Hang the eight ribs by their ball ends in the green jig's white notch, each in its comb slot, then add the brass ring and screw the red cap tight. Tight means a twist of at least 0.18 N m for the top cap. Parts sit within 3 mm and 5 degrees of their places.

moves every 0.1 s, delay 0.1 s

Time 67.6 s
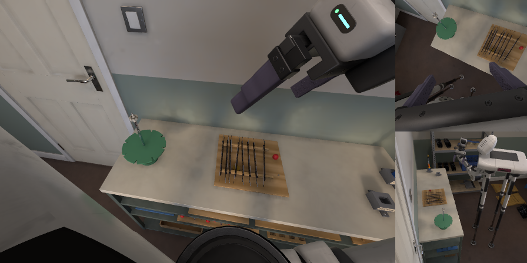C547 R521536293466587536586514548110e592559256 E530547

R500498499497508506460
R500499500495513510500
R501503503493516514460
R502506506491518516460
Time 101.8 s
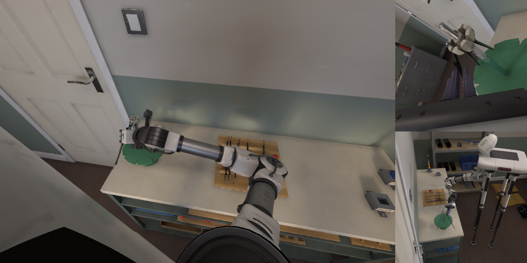C547 R423626355428550548569555547008e552618308 E530547

R504504503503500496500
R504505502504500495500
R503505502504500494500
R502505502503500495500
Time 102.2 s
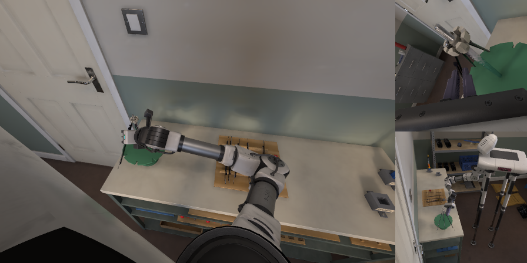C547 R424628357431552550572549549008e552616309 E530547

R502504502502500497500
hold
R501500500501500499500
hold
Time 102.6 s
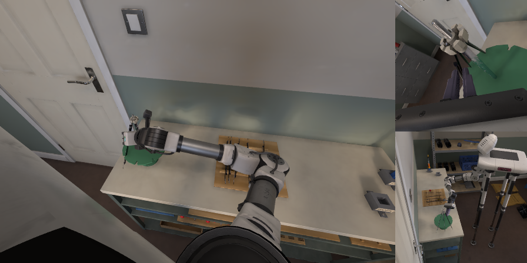C547 R425629357433554552574544551008e552615310 E530547

hold
R500500500500500500510
R500500500500500500506
hold
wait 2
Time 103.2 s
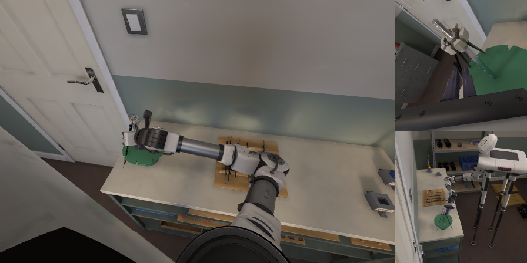C547 R425629357433554552574543551008e552615310 E530547

hold
R501499500
R505496496
R513493493499501499500e512492496
R531495494497504497500e522487490
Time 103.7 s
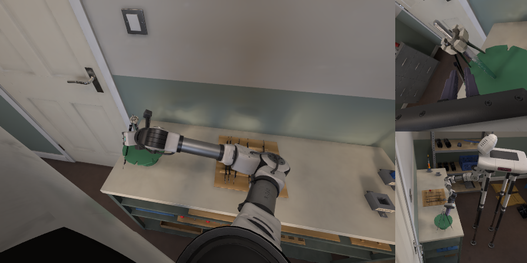C547 R426628356433554552574543551014e553615309 E530547

R547501498494508494500e530485484
R558508504492510492500e532485479
R562513508490511491500e532484477
R563517510489511491500e530483476
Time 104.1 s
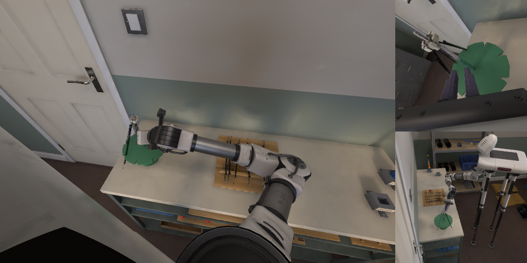C547 R444628356443562554582540541014e564609303 E530547

R562518510489511491508e526483477
R562518511489511490500
R562519511488511490500
R562520512486510491500
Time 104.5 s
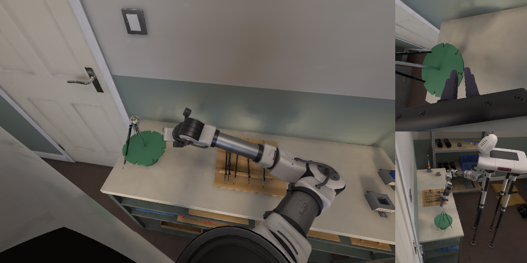C547 R470636360461577551592534521014e576602293 E530547

R561520512485510491500
R560521512484510491500
R560522512483509492500
R559523512481508493500
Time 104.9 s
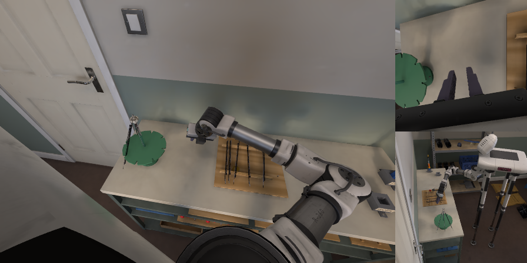C547 R496644365478590537597523500022e581596288 E530547

R558524512479508493500
R556525512478507493500
R555525513477506495500
R554525513476505497500
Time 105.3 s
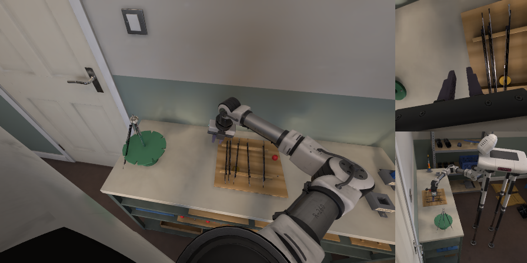C547 R521654370490599510598511484022e580592290 E530547

R553524513477504498500
R547521512481503498500
R539517510486502499500
R527512507492501499500
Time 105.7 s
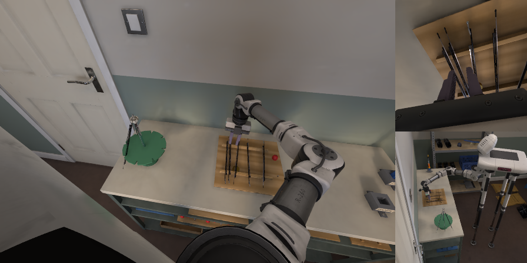C547 R543664376492597478597502476022e570593302 E530547

R517507505496500499500
R509503503499500499500
hold
hold
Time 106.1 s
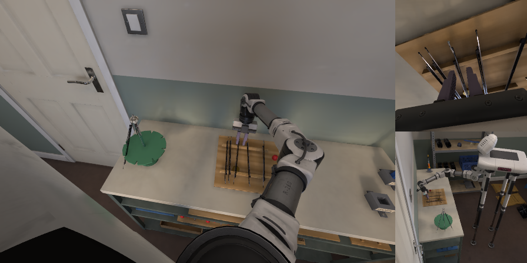C547 R551668378492595470597500475022e565594307 E530547

hold
R498501497
R495502494
R494503493
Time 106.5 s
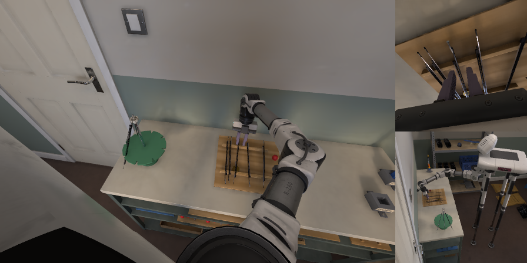C547 R551668377493595470597500475022e565594307 E530547

R494503493
R496504495
R499504498
R499506499
